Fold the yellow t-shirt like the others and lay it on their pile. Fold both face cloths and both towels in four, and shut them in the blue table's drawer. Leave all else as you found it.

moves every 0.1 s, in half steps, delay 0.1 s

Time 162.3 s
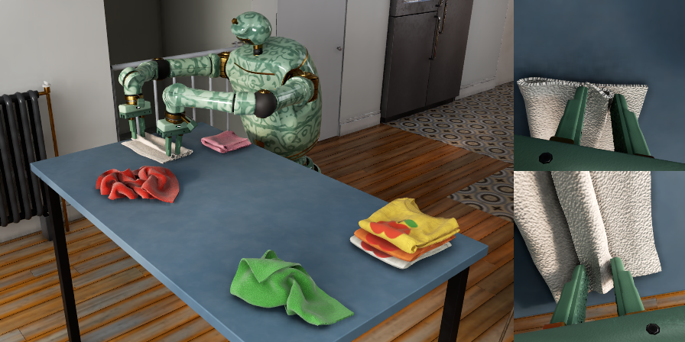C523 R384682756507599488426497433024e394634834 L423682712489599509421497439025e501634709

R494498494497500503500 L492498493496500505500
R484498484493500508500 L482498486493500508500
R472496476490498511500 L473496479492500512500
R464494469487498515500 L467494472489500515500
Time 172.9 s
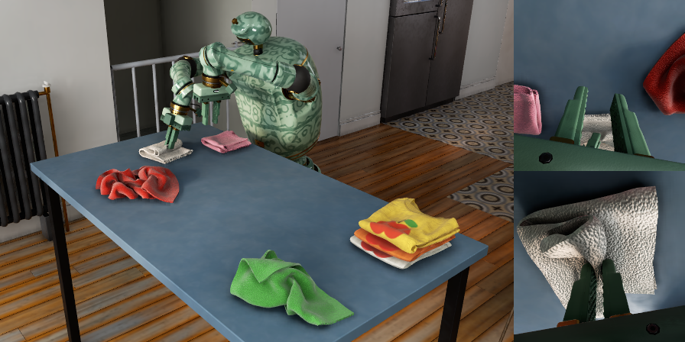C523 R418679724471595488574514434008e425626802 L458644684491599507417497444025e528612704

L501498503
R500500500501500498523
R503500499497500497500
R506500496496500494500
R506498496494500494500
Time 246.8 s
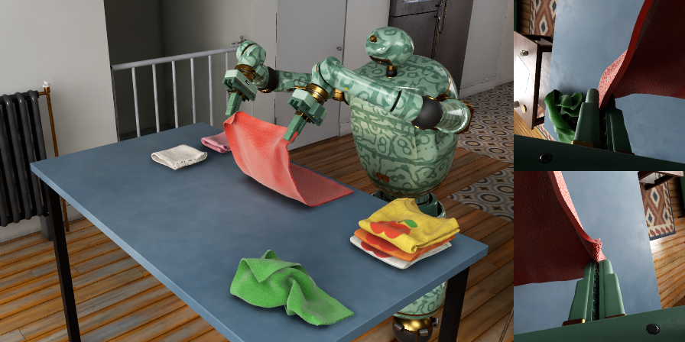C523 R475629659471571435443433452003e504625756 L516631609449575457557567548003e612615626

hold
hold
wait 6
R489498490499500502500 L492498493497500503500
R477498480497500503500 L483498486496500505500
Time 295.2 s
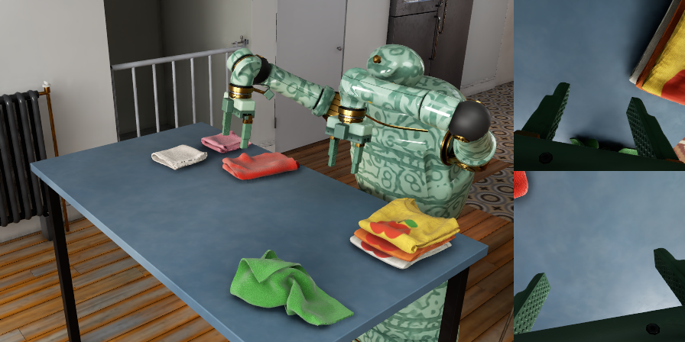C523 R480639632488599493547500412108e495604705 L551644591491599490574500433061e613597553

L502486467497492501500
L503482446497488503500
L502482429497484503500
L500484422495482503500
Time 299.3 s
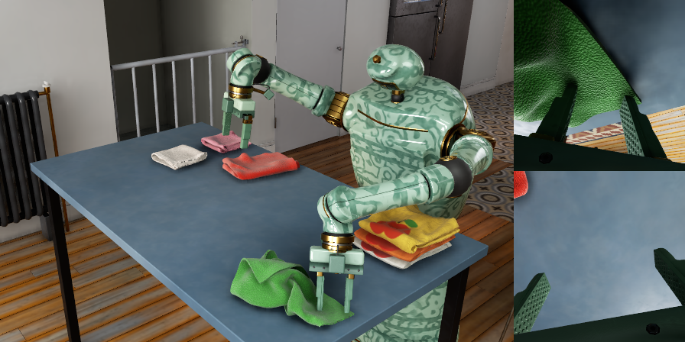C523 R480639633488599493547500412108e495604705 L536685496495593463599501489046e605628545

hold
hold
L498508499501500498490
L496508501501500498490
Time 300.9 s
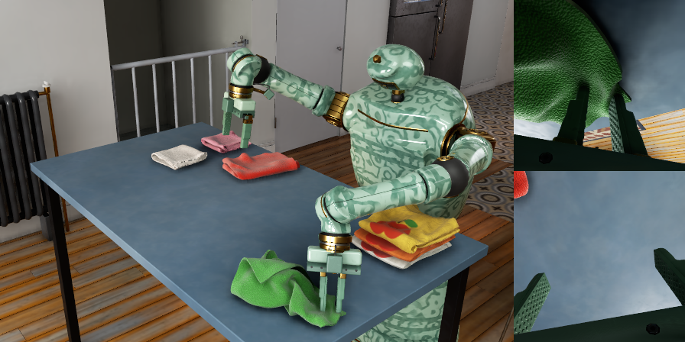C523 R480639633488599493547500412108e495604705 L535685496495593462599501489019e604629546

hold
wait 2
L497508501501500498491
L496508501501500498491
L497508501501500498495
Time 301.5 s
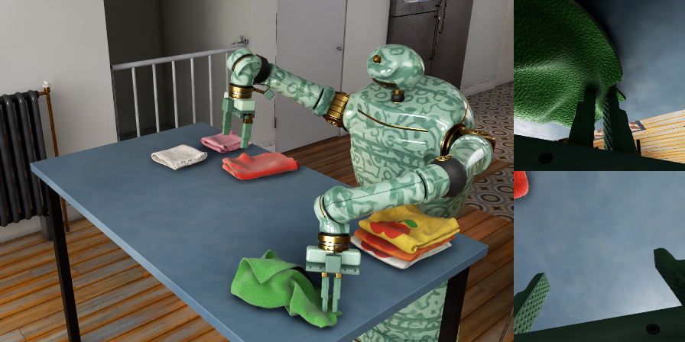C523 R480639633488599493547500412108e495604705 L534685496495593462599501489010e603629547

L497508501501500498495
hold
hold
R502500501495496503460 L500500500
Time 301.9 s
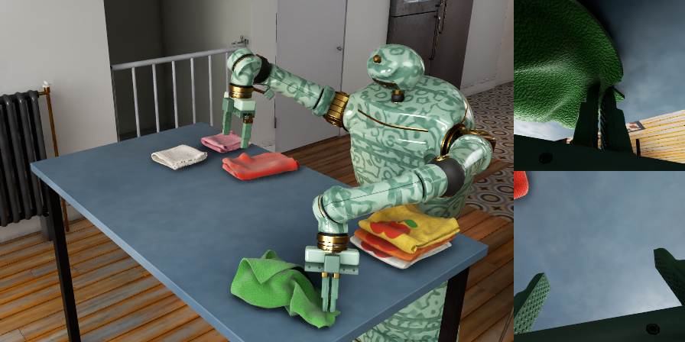C523 R480639633488599493547500412108e495604705 L534685496496593462599500489005e602629547

R504500501490490505460 L499488502500502500490
R505502504485484508463 L499470504498504499500
R509500505482480511500 L501450504497504501500
R513498506479478512500 L501436511497506501500
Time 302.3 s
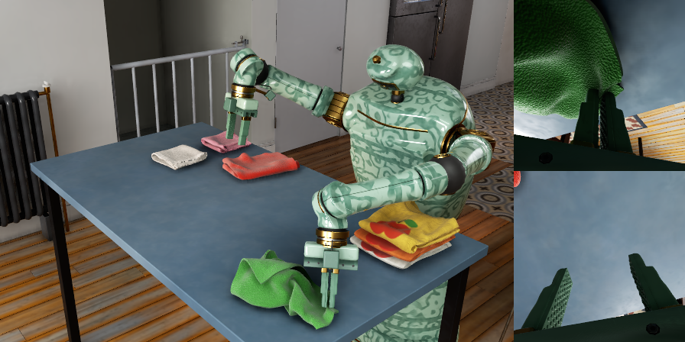C523 R481639633483597482557494418060e493608712 L533679497495592462599500487004e603626547

R515500507479478512500 L498430512497506501500
R515500505479480512500 L498428514498506499500
R514498502479480512500 L497424516496506499500
R516496503480480510500 L494422519493508502500
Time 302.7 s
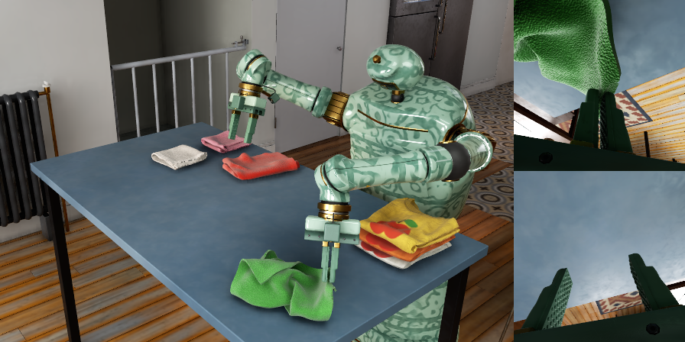C523 R483639634478591464570489429060e493614722 L533664500493591460599500483004e604617549

R516496503480480510500 L493422521489510503500
R516496503482480509500 L492424525489510503500
R514496502484482510500 L490426530489510503500
R514496502485484508500 L487428534489510503500
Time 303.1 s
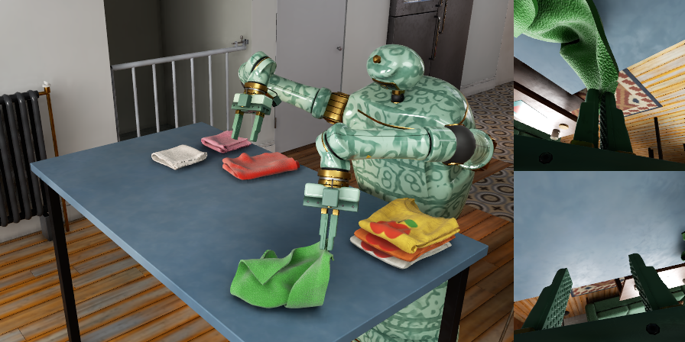C523 R486638634478584451579486440060e493618728 L531650504489588454597501477004e606610550

R514496502485486508500 L488428536491508503500
R514496502487488506500 L488428538491508503500
R514496502487488506500 L488430538491508503500
R514496502487486506500 L487432540491508501500e495472522
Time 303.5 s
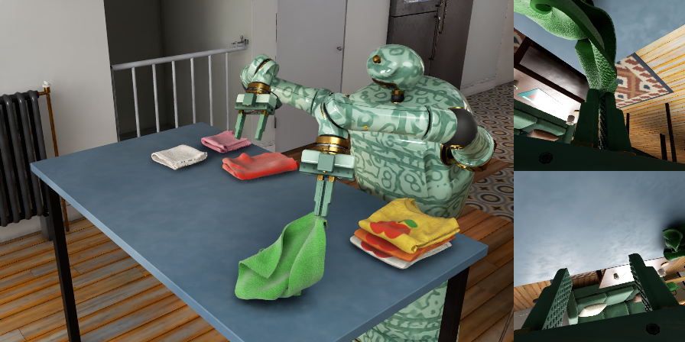C523 R489638635478576439586485451060e494623735 L528632513483584448595501470004e607600555

R514496502487486506500 L487432540491508501500
R515494500487486508500 L486432542491508501500
R514494502487488508500 L489430541491508503500
R514494502487488506500 L488432542494508506500
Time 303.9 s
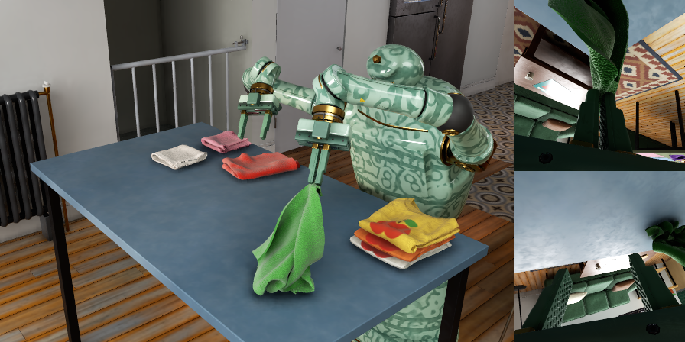C523 R492637635481569430591486461060e496626740 L525618522479580444594500465004e606593561

R516494503487486506500 L490432545495508509500
R516494501487488506500 L489434547495508509500
R516494501487488506500 L490434549496508511500
R516494501487488506500 L490436549496508511500
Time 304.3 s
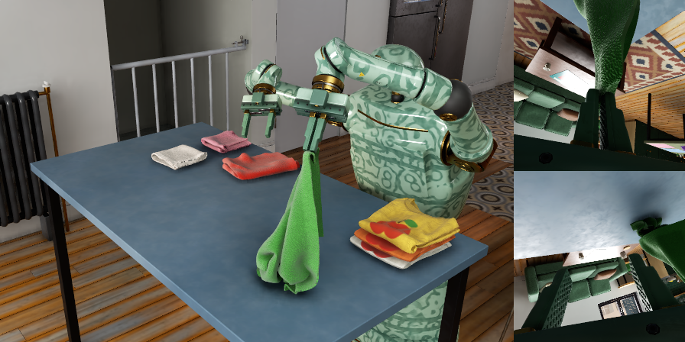C523 R495636635484561423595488471060e498629745 L522604531470576442591505460004e606587566

R517494499489488507500 L492438550496508511500
R517494499489488507500 L492436552498506512500
R517494499489488507500 L494438553498506512500
R517492499487488506500 L493440554497506510500
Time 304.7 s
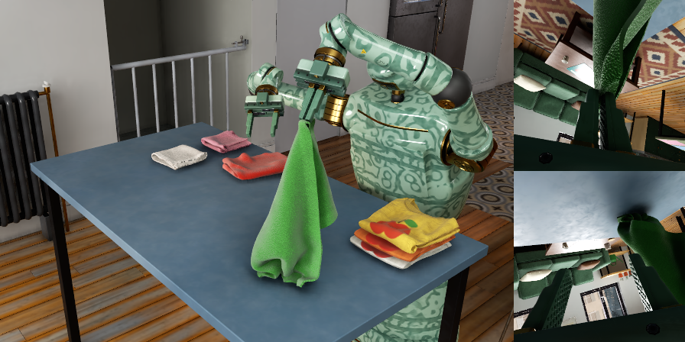C523 R499635635488554417598491480060e500631748 L520590542461572443589512455004e607582572

R517492499487488506500 L495440555497506510500
R517492499490490505500 L495440555498506512500
R517492499490490505500 L496440558498506512500
R520494498490490505500 L497440556497506510500
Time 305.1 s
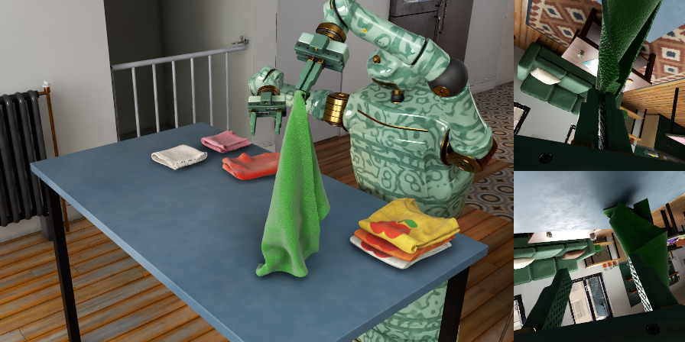C523 R502633634493547412599494489060e502632751 L519578554454568443586518451004e606577580

R517494499490490505500 L496442558497506510500
R517492499490490505500 L494442559497506510500
R518492497489490507500 L497444556497506510500
R515494499492490506500 L498456546497504510500
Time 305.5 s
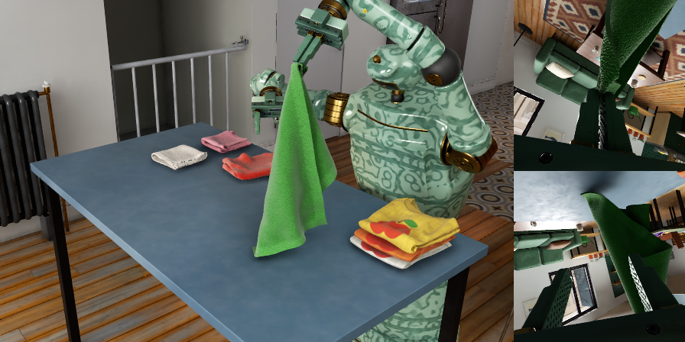C523 R505632634497541409600498496060e503633753 L518567565448564444583521448004e605575588

R511496499495494503500 L498468533
L499482516501502504500
R502498501
hold
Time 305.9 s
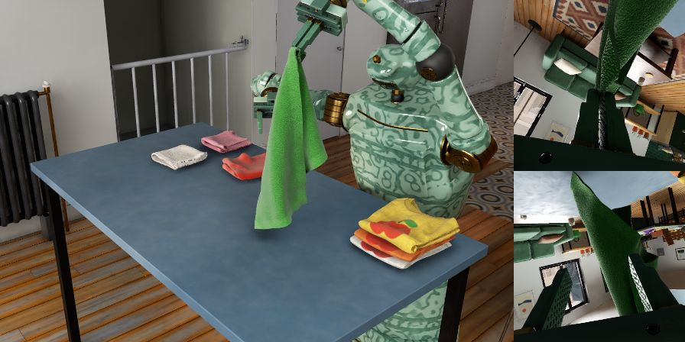C523 R507632634500538407600499499060e503633754 L518561571444562444581524446004e604573594

hold
hold
hold
hold
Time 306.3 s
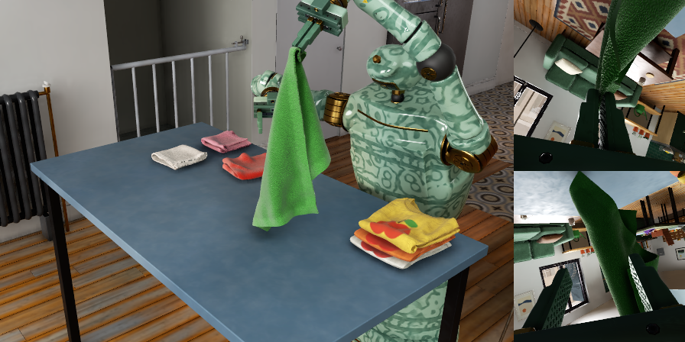C523 R507631634500538407600500499060e503633754 L518561571444562444581525446004e604573594

hold
hold
hold
hold
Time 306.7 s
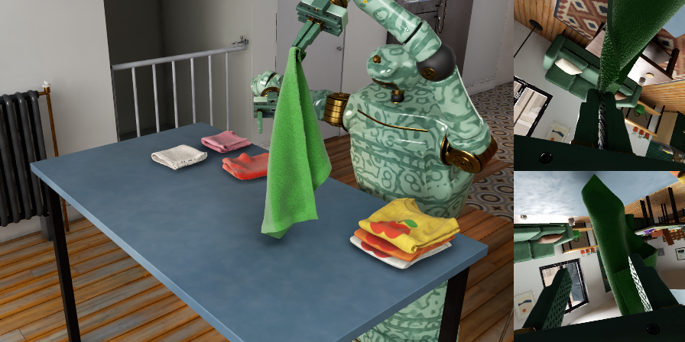C523 R507631634500538407600500499060e503633754 L518561571444562444581525446004e604573594

hold
hold
hold
hold
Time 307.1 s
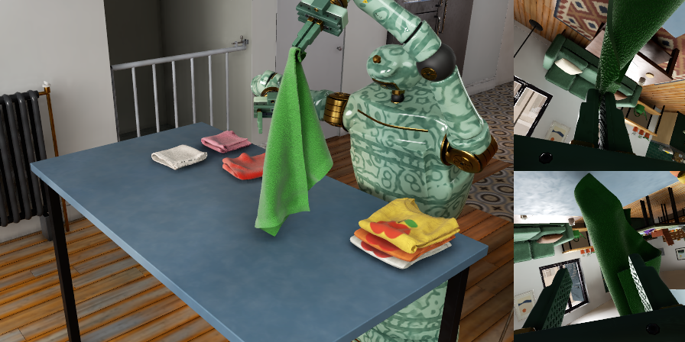C523 R507631634500538407600500499060e503633754 L518561571444562444581525446004e604573594

hold
hold
hold
hold
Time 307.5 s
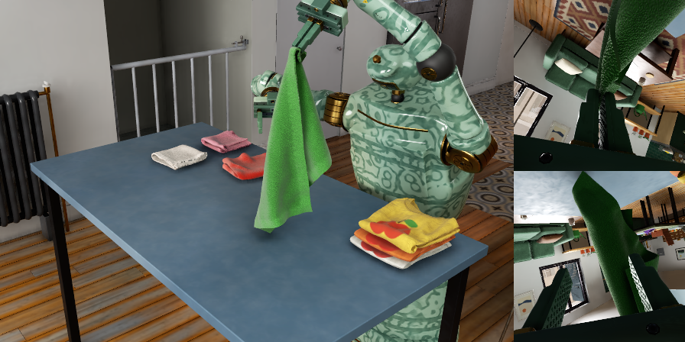C523 R507631634500538407600500499060e503633754 L518561571444562444581525446004e604573594

hold
hold
hold
hold
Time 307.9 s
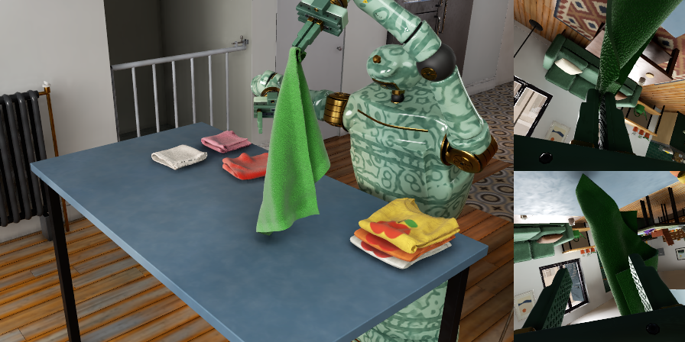C523 R507631634500538407600500499060e503633754 L518561571444562444581525446004e604573594

hold
hold
hold
hold
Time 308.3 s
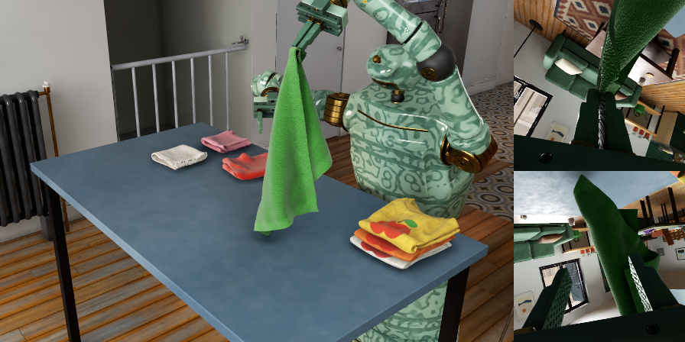C523 R507631634500538407600500499060e503633754 L518561571444562444581525446004e604573594

hold
hold
hold
hold
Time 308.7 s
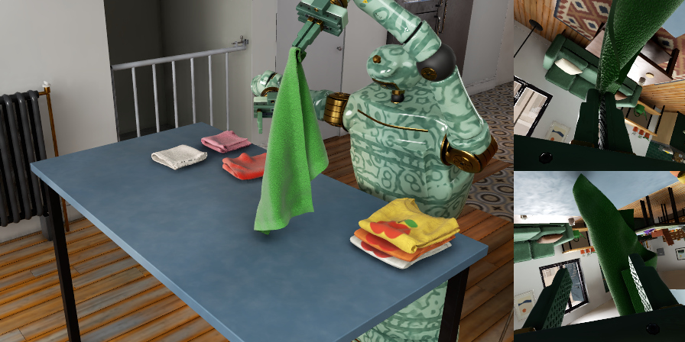C523 R507631634500538407600500499060e503633754 L518561571444562444581525446004e604573594

hold
hold
hold
hold
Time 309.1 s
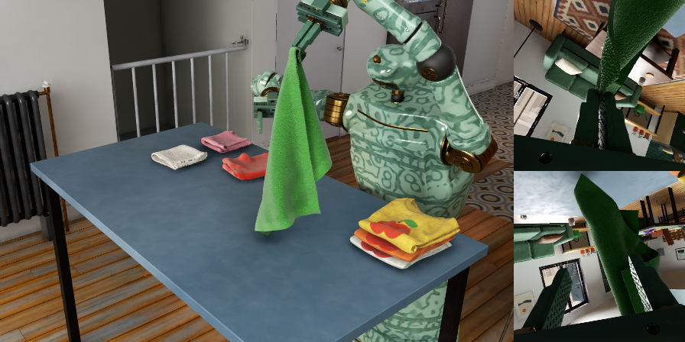C523 R507631634500538407600500499060e503633754 L518561571444562444581525446004e604573594

hold
hold
hold
hold
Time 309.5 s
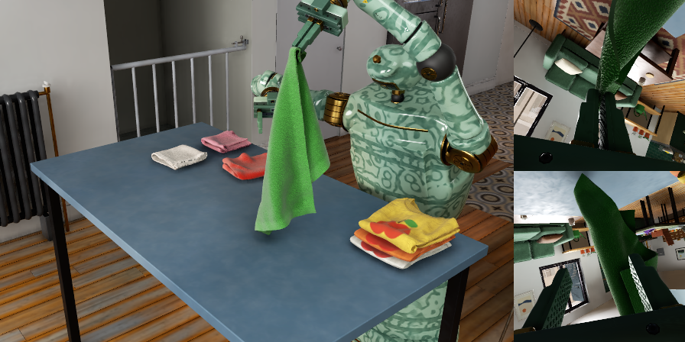C523 R507631634500538407600500499060e503633754 L518561571444562444581525446004e604573594

hold
hold
hold
hold
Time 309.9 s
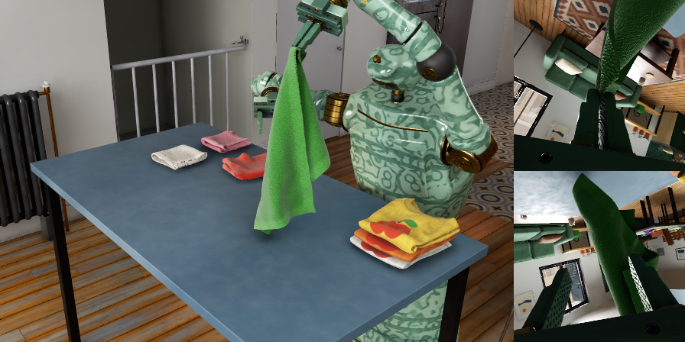C523 R507631634500538407600500499060e503633754 L518561571444562444581525446004e604573594

hold
hold
hold
hold
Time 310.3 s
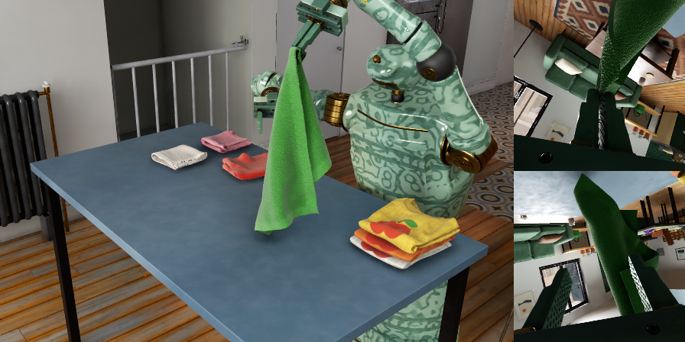C523 R507631634500538407600500499060e503633754 L518561571444562444581525446004e604573594

hold
hold
hold
hold
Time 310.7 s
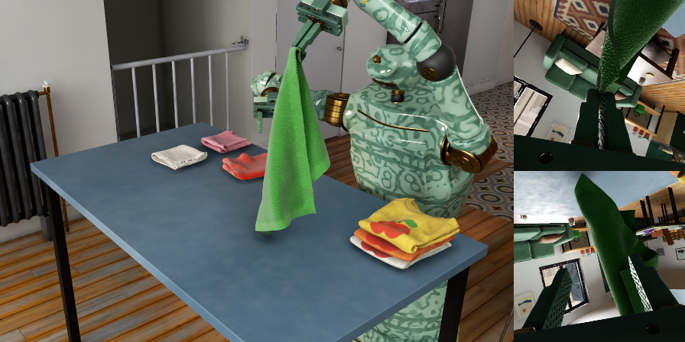C523 R507631634500538407600500499060e503633754 L518561571444562444581525446004e604573594

hold
hold
hold
hold
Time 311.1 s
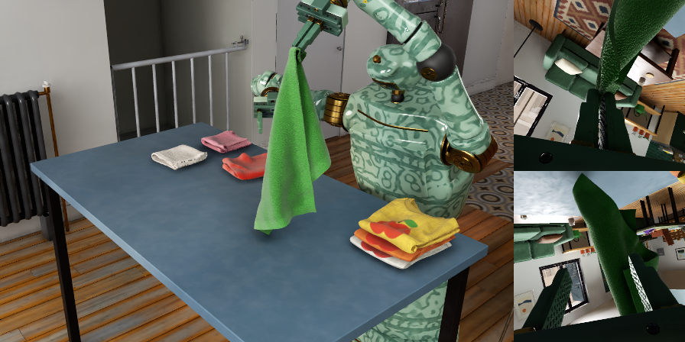C523 R507631634500538407600500499060e503633754 L518561571444562444581525446004e604573594

hold
hold
hold
hold
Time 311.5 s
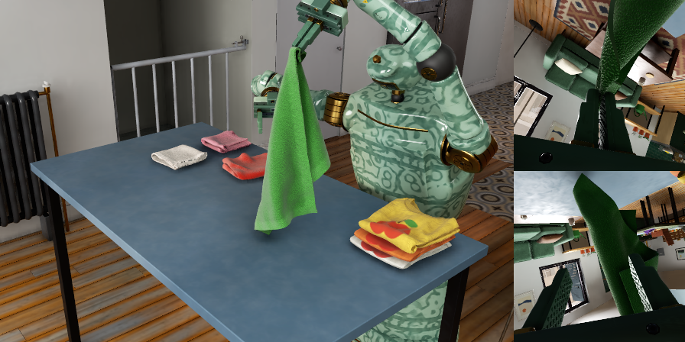C523 R507631634500538407600500499060e503633754 L518561571444562444581525446004e604573594

hold
hold
hold
hold
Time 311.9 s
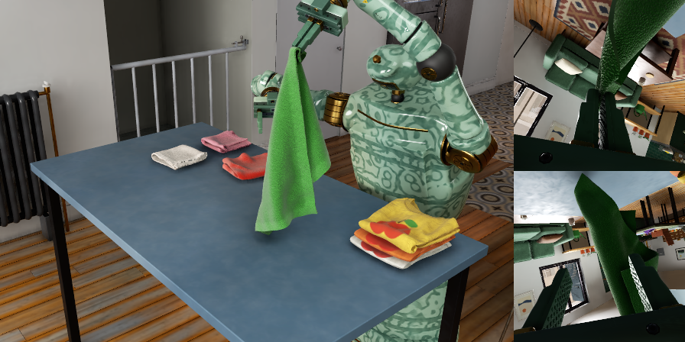C523 R507631634500538407600500499060e503633754 L518561571444562444581525446004e604573594

hold
hold
hold
hold
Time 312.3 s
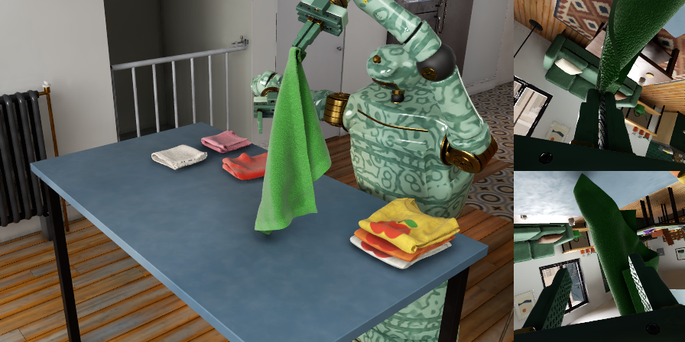C523 R507631634500538407600500499060e503633754 L518561571444562444581525446004e604573594

hold
hold
hold
R502498494499494502500 L501502503500504500500
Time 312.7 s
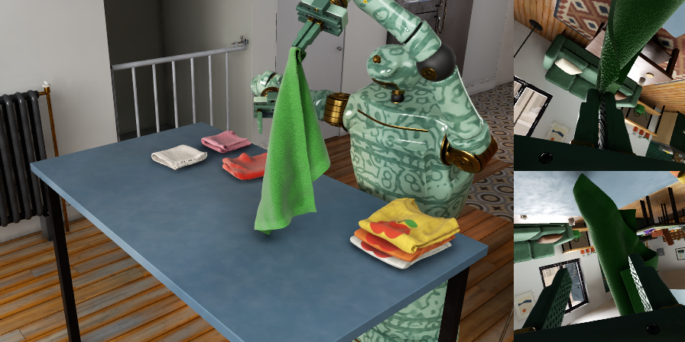C523 R507631634500538407600500499060e503633754 L518561571444562444581525446004e604573594

R502496488499488502500 L503506505500508500500
R500496481500480500500 L504512506500512500500
R499496477500476500500 L506516506500514500500
R500496473498474499500 L506518508500514500500
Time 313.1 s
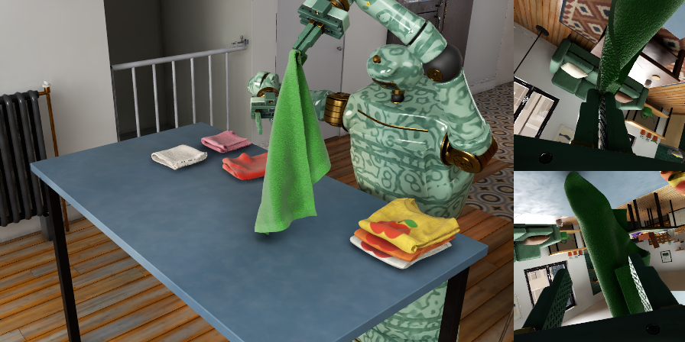C523 R507631630512538408599500513060e500633749 L518564572441562448577524441004e608573588

R500496473498474499500 L506516508499514502500
R500496475500474500500 L505516510500516500500
R500496475500474500500e477496459 L508518509500516500500e513512460
R500496475500474500500 L508518509500516500500
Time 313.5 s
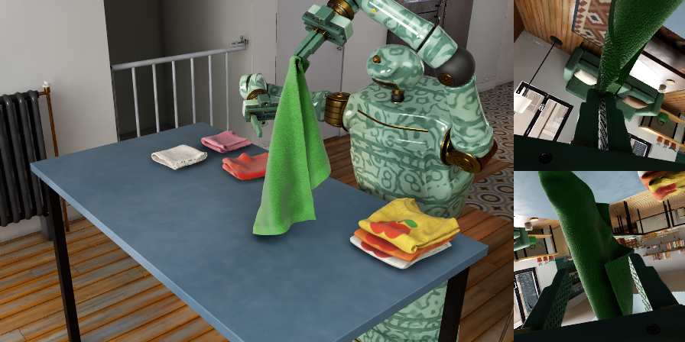C523 R507630625528537411595500530060e497634743 L519567573436561454571524434004e611573582

R498496474500474500500 L506518508502516501500
R500496475500474500500 L505516510502516501500
R499496477499474502500 L508518509500514500500
R499494477499474502500 L508518509500514500500
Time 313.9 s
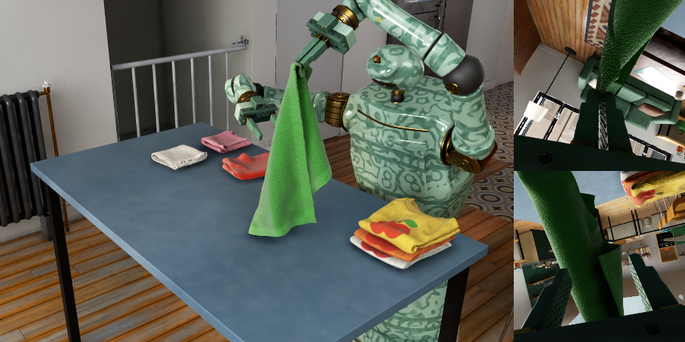C523 R506629619547537420587500550060e491634730 L520572575431561463562525425004e615577573

R497494476500474500500 L508516509500514500500
R497496476500474500500 L508516509500516500500
R499496477500476500500 L508516509500516500500
R500496481500480500500 L506514506500512500500
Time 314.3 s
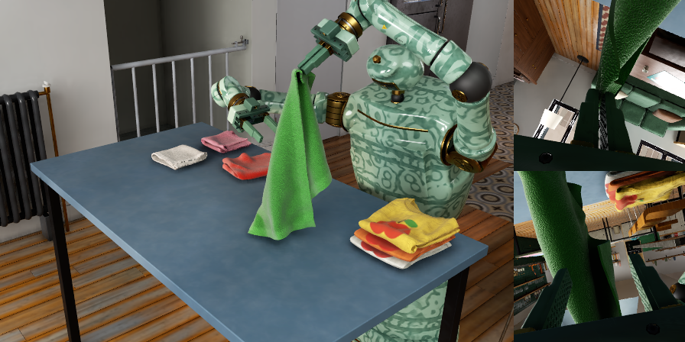C523 R505629614561537430575500566060e488634718 L521576577427562470554524419004e617580567

R500496487500486500500 L504510506500508500500
L503504505
R501498498 L501500504500502500500
R502498501 L501498503
